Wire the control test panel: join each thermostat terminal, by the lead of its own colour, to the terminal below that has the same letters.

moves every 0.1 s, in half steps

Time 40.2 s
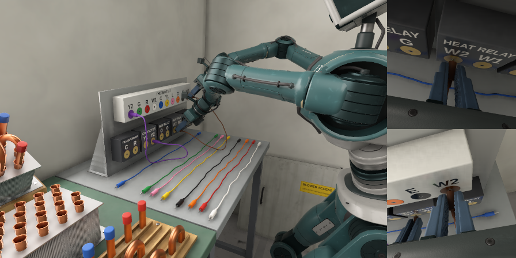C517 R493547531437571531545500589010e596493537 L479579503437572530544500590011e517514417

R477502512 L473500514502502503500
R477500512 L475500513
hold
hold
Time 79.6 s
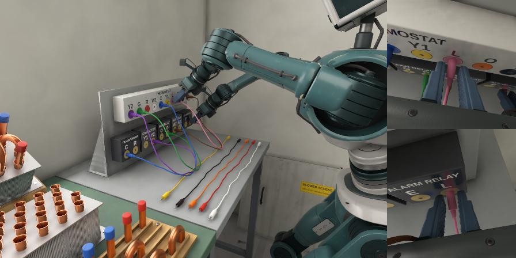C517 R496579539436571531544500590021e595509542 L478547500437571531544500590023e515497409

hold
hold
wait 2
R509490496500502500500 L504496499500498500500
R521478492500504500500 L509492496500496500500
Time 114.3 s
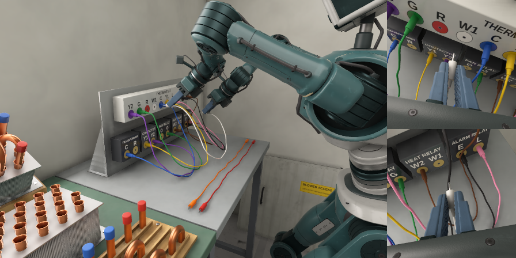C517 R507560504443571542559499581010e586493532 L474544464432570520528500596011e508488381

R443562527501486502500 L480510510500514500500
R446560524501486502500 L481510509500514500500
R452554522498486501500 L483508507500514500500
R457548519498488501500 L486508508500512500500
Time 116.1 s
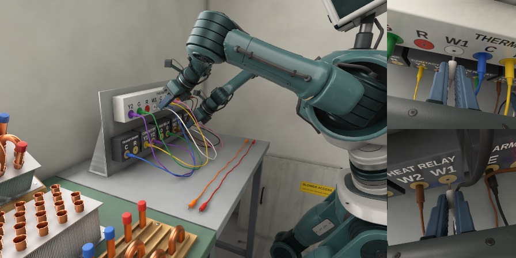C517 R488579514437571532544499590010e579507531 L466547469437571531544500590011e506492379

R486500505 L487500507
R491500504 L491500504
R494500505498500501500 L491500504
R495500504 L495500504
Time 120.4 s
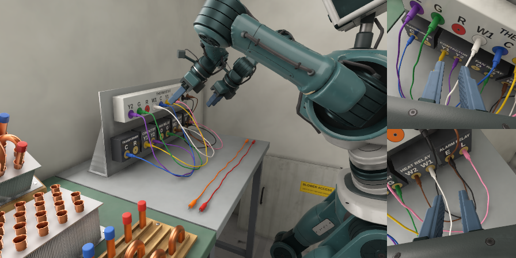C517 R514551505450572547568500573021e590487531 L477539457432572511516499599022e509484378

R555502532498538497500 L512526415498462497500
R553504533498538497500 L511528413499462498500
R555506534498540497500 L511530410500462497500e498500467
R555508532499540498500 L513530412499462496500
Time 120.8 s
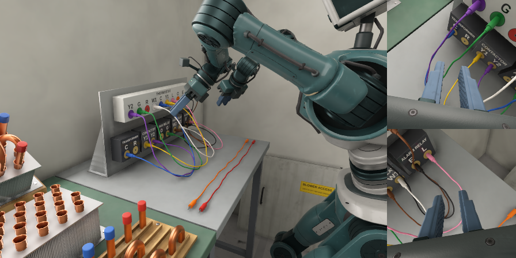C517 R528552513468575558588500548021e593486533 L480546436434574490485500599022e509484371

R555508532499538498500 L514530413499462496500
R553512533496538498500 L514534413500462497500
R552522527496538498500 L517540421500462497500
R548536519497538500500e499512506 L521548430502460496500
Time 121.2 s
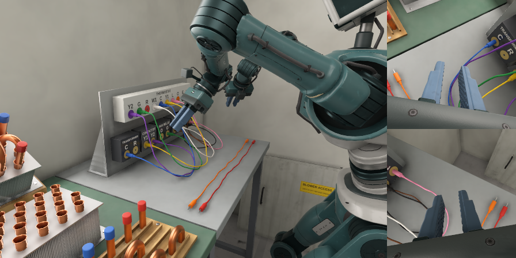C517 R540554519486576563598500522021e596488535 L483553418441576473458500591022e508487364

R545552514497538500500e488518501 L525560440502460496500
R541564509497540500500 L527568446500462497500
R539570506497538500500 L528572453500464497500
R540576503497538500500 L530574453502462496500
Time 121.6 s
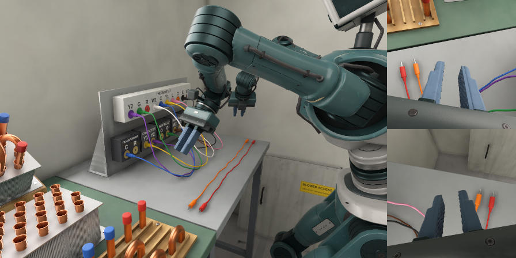C517 R549567521504578563600500493021e593494536 L489567406453578458434500575022e505494362

R538576502497538500500 L530574453503462498500e489536498
R538572502497538500500 L530574456502462499500
R537566503496534501500 L528568460502466499500
R530558503497528502500 L524558465503470498500
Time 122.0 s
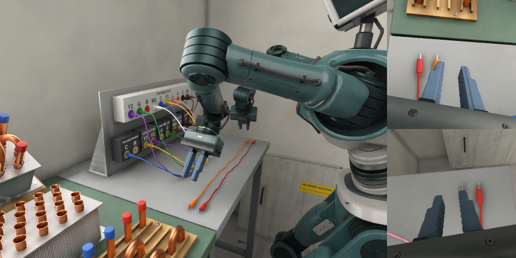C517 R557583522521579558594500466021e590503538 L495583397467579448416500554022e503502362

R521542502498522501500 L518542474502478499500
R513526501500514500500 L511526485502488499500
R507512500 L505512494502494499500
hold
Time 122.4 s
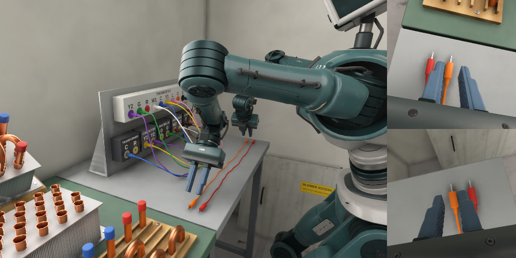C517 R560590522527579555590500456021e589508538 L498590393473580446410500544022e502507360

hold
hold
R498506501503500498500 L499504498495500504500
R500512503508500497500 L498512497489500505500
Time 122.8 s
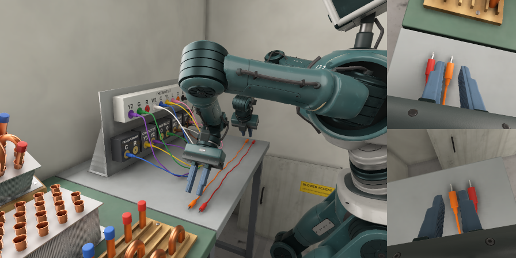C517 R560590522528578556590500456021e589508538 L498590393473578444410500544022e502507361

R502520506513500493500 L498520497486500508500
R504526505516500491500 L498526497486498508500
R502526503513500493500 L499528496489498505500
R501524502508500497500 L499524496492500503500
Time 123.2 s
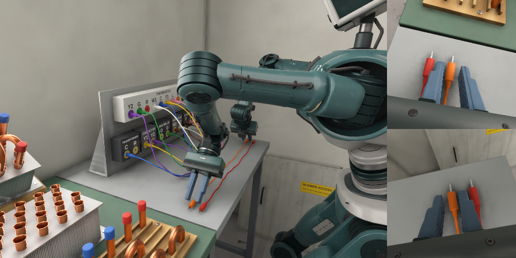C517 R560595523531572562590500456021e583512535 L497595392470572437410500543022e501511368

R501518502 L499516498
R501512502 L500510500
L500504500
hold
hold
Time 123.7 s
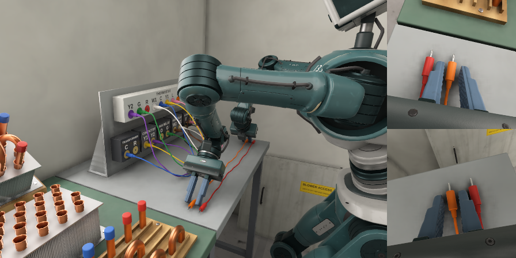C517 R561597523531570564590500455021e581514534 L497597392469571436410500543022e500513370

R500504500500500500479 L500504500500500500478
hold
hold
hold
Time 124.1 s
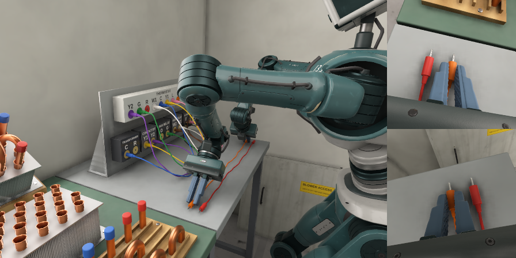C517 R560597523531570564590501455010e581514534 L497597392469570436410499543010e500513370

hold
hold
R500496500499498498500 L502498499500502497500
R500486500499494498500 L501486502500506497500
R498462497500488500500 L501462504500512500500
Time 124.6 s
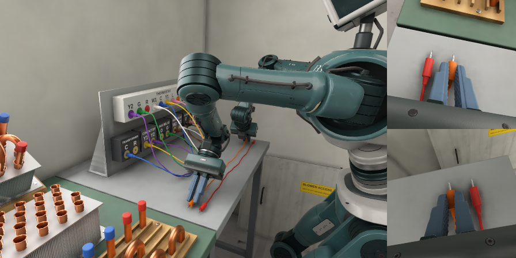C517 R560596523531570564590500457010e582513534 L497596392468571437411500545010e500512369

R494438492498480501500 L503438510500518500500
R486426491500474500500e514442499 L503426518500526500500
R474422492500470500500 L500422527500532500500
R463428493500466500500 L498428538500534500500e514444505
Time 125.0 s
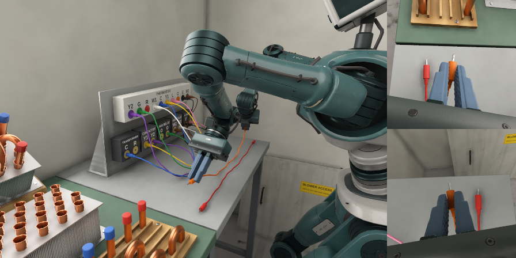C517 R556579521516571569597500478010e585502534 L497579397455571446423500563010e502502367

R451434494500464500500 L496434550500536500500
R445442496502462499500 L496440555500536500500
R440444496500462500500 L492444557500538500500
R439444495500462500500 L492444557499538498500
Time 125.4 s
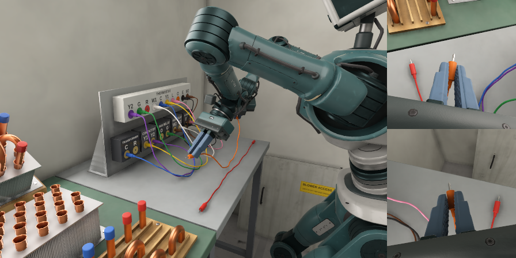C517 R546568520499571571600500502010e587493533 L497568407443571458440500580010e505492369

R439444495500462500500 L493444559500538500500
R440446492500460500500 L495448561500538500500
R441452491500462500500 L497454561500538500500
R442458488498462501500 L499464567500538500500
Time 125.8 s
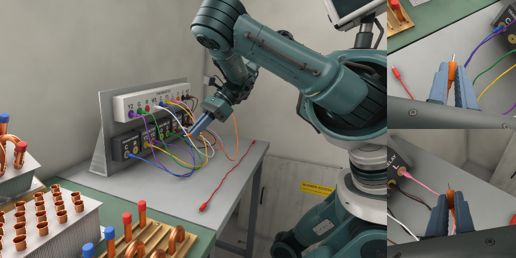C517 R532555518477571567594499533010e591487532 L496555422433571478469500595011e508486371

R441466483498462501500 L503474572500538500500
R442474481500462500500 L508484576500538500500
R439480477500462500500e501488494 L512490581500540500500
R440482475500462500500 L512494581502540499500
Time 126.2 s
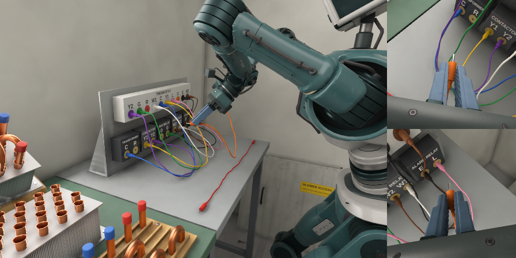C517 R519550514459571558581499558010e592485531 L498552438429571497497501600011e509484376

R441482473498462501500 L512494581502538499500e506496528
R441482473498460501500 L512494581500538500500e506496528
R442480475498460501500 L513494582500538500500e504500526
R444482477501464502500 L510498579502538499500
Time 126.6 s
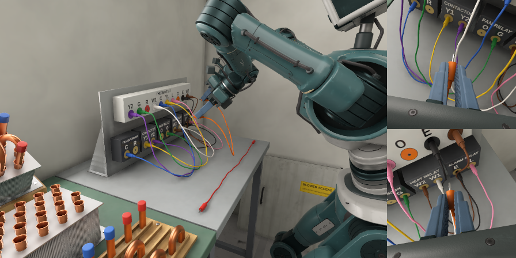C517 R508546509446571545564500577010e591485531 L500551454431571515521501598011e511483382

R445484478501466502500 L506500577502536499500
R450488482500470500500 L496510570501530502500
R459494491498478501500 L483526562501522502500
R468502496498488501500 L466544549500512500500
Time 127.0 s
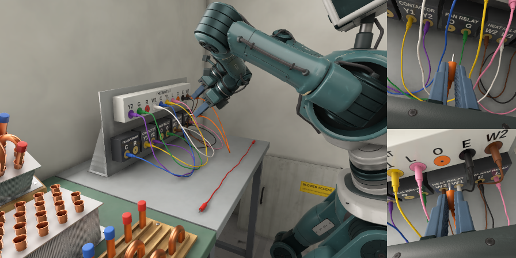C517 R497543506437571533546500589010e590487531 L499553469436570530542501591011e510487388

R475506503 L454554538
R479508508500498500500 L445560530502502499500
R480508510 L442562522
R481510509 L442558515
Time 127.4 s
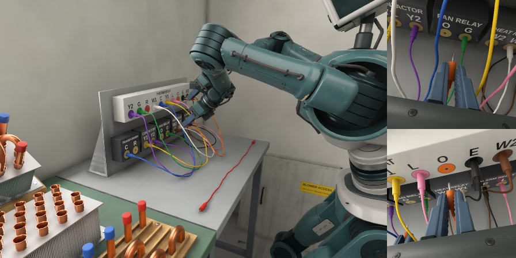C517 R492545508436571531544500590010e587488530 L486567476437571531544500590011e507497392

R483510507 L441556508
R486508508 L446550504
R487504507 L455542503
R491504504 L467532502
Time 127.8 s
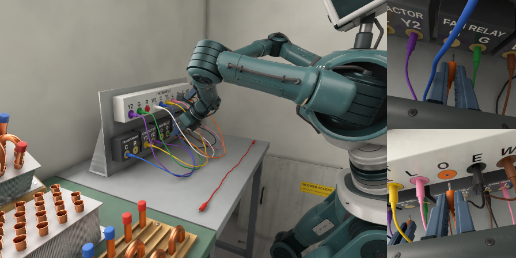C517 R488547509436571531544500590010e585490530 L475577477437571531544500590011e505505394

R494504505 L477520499
R497502502 L487512499
hold
hold
hold
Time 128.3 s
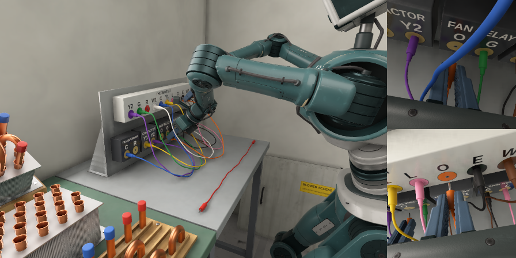C517 R488547509436571531544500590010e585490529 L473580477437571531544500590011e505507394

hold
R498500501 L497500502
R494498502 L494498505
R491500504 L490498507
R488500504 L486498508
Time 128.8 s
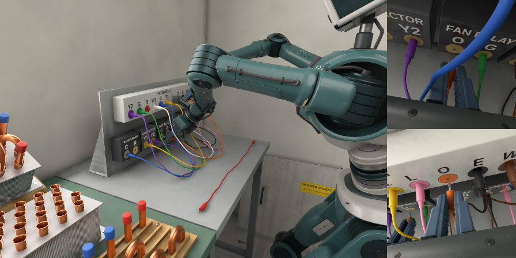C517 R487547510437571531544500590010e584491529 L472579478437571531544500590011e505507394

R485500506 L483500507
R483498507 L481500509
R481498509 L481500509
R478498511 L478498511
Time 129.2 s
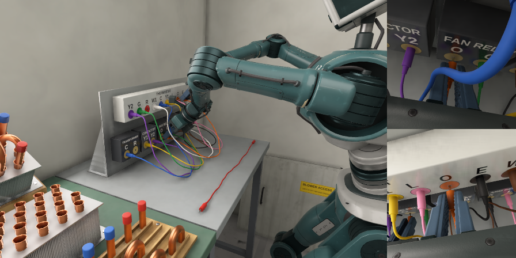C517 R484547511437571531544500590010e583492528 L469579480437571531544500590011e506508396

R475500513 L477498512
R474500512 L475498513
R472500513 L473500514
R477500512 L479498512
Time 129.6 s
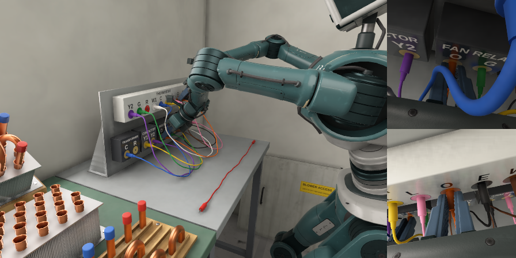C517 R482547512438572531544499590010e581492527 L467579480438572530544500590011e506509397

L478498511
hold
hold
R483500507 L484498509
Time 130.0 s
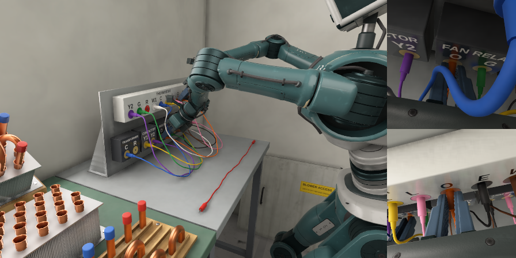C517 R482547512438572531544499590010e581492527 L467579480438572530544500590011e506509397

R491500504 L491498504
R497500502 L497498502
R502500499e506492501 L503498500
R502500499 L504498499
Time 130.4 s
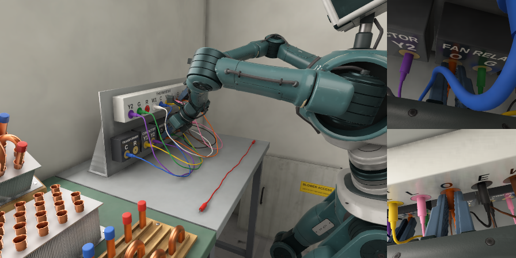C517 R482547512437571531544500590010e582491528 L467579480437571531544500590011e505509396

hold
hold
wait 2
R503500498
R505500496 L504498499
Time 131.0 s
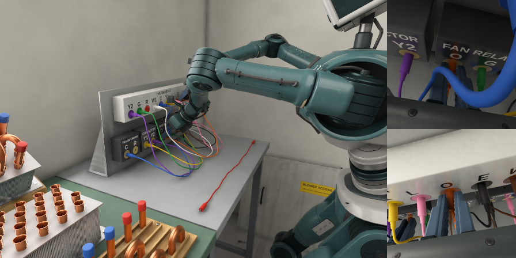C517 R482547512436570532544500590010e582491528 L467579480437571531544500590011e506509396

hold
hold
R503500498499500498512 L503498500500500500511
hold
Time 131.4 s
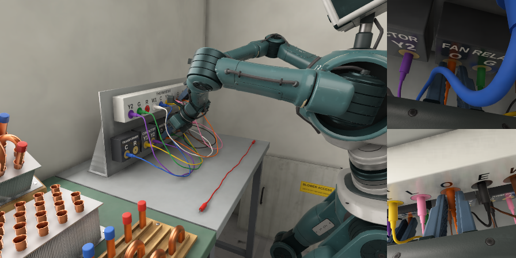C517 R483547512437571531544500590017e582491528 L467579481437571531544500590019e506509396

R502498499 L500498500
hold
hold
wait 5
R498500501
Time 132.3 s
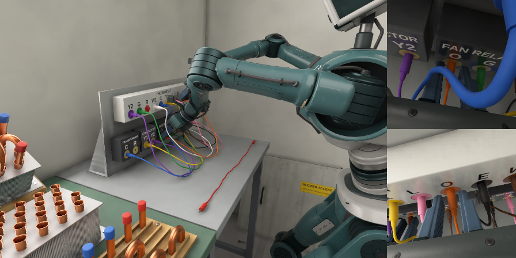C517 R483547512437571531544500590022e582491528 L467579480437571531544500590022e506509396

hold
hold
hold
R503498498 L508494497
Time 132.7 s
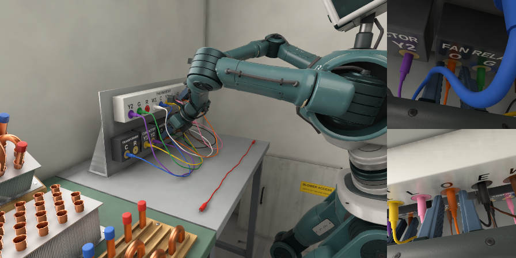C517 R482547512437571531544500590022e582491528 L467579480437571531544500590022e506509396

R508496497 L514484492
R514490495 L527470486e501470487
R520484490 L539458479e503458483
R528480487 L553442474
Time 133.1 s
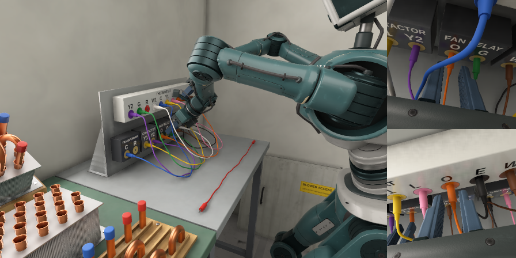C517 R486544510437571531544500590022e584490528 L474572477436571531544500590022e506503393

R534478485 L562432470
R535476484 L566428465
R538476487500502500500 L563428461500498500500
R543484491500508500500 L556438454499492498500
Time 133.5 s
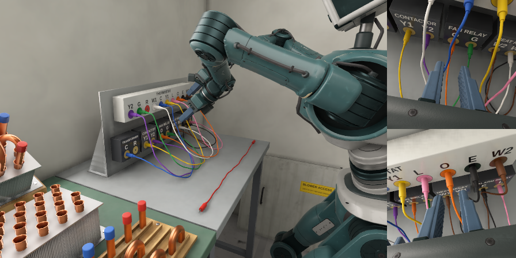C517 R493540507437571532544500590022e589486530 L486558470436570531544500590022e507491386

R548494498499514498500 L544452448499484498500
R552504507500522497500 L530468436499478498500
R558512515500528497500 L517482428498472497500
R561518520498534497500 L507494421498466497500
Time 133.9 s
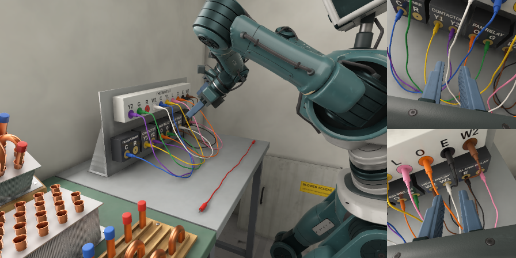C517 R506541509444571542560500580022e592484531 L494551455433572519527500596022e509485379

R565522525498538497500 L502502417498462497500
R566526526498540497500e508492501 L501506416499460496500e503490473
R566526526498538497500 L499506414499460496500
R568524525498538497500 L499506414499462498500
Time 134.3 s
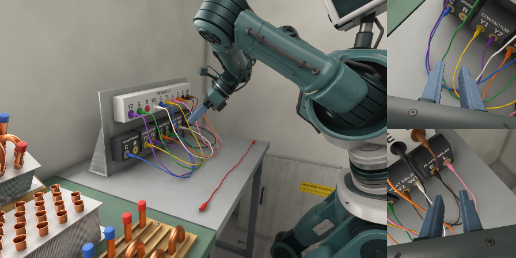C517 R520546514459574554580500560022e595483532 L494552437432574499499500600022e509483373

R566524523498538497500 L499506417499462498500
R566526523498538497500 L500506418499462496500
R565528522498538497500 L501510420499462496500
R563534519498538497500 L505518425500462497500
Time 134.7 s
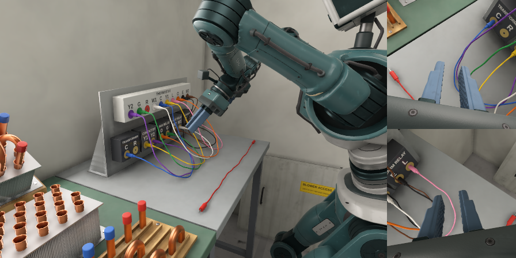C517 R534552519477575562594500535022e597484534 L494554419437575481471500596022e509484365

R559542514499538498500 L508528433500462497500
R559550509497538500500 L513542439500462497500
R555556504496538498500 L516552447500462497500e490522500
R554560500496540498500 L518560453500462497500
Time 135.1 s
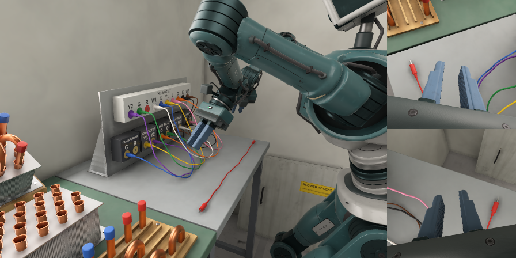C517 R545561520493577564599500511022e595489535 L496562408445577467448500586022e507488361

R552564497497538500500e478528501 L520564456503462498500
R552566497497538500500e482530503 L520564456503462498500
R552566497496538501500 L520566456503462498500
R552564497496538501500 L519564459502462499500
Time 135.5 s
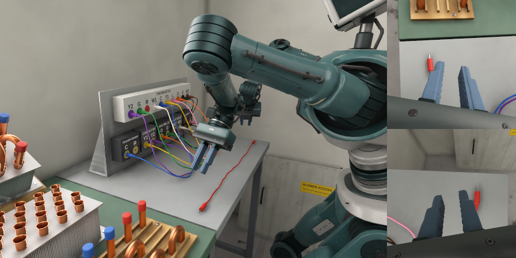C517 R558577520513578561598500479022e591496536 L501577397460579453424500565022e504496361

R549560496498536501500 L519560462502464499500
R542552497498530501500 L518552467503470498500
R532540497497524500500 L513542473503476498500
R523528498497518500500 L509530481502484499500
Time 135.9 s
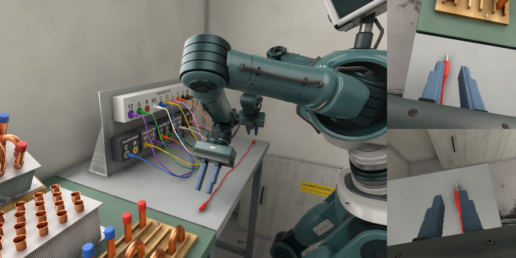C517 R566588519525579555591500459022e591503538 L504588391471580447412500547022e502504359

R514518499498510501500 L506518488500490500500
R507510500 L504508495
R502504499500502500500 L502502499
hold
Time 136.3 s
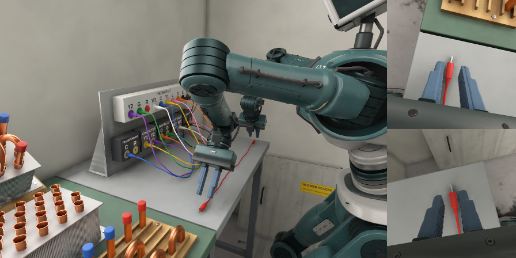C517 R567589519526580554590500456022e591505539 L505589389473580446410500544022e502506359

hold
R501504502503500498500 L499506498496500501500
R501512502509500496500 L498512497491500504500
R501522504514500492500 L498520497486498508500
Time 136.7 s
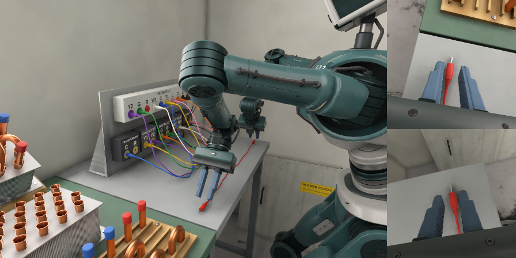C517 R567591519529577558590500456022e589506538 L505591389471577442410500544022e502507361

R501526504517500493500 L498526497484498509500e494520549
R502528503514500495500 L498528497487500507500e494518536
R502524503508500497500 L498524497492500503500e496516522
R501516502 L500518497
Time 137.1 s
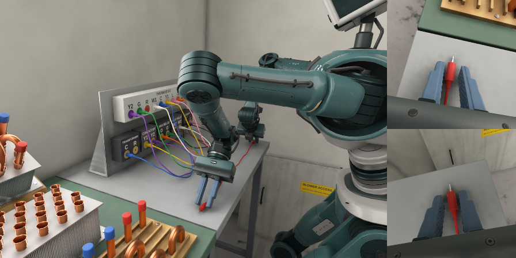C517 R568596520531571563589500455022e582511534 L504596388469571436410500544022e501511369

R501510502 L500510500
R500506500 L500504500
hold
hold
R500504500499500498478 L500504500502500499479
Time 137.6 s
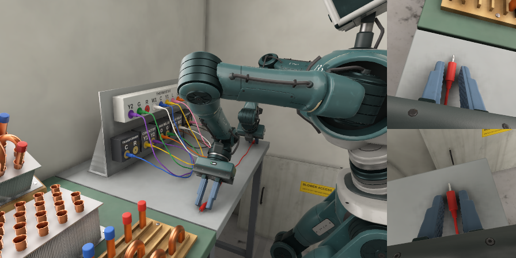C517 R568597520531570564589501455022e581512534 L504597388469570436410499543022e500512370

hold
hold
hold
hold
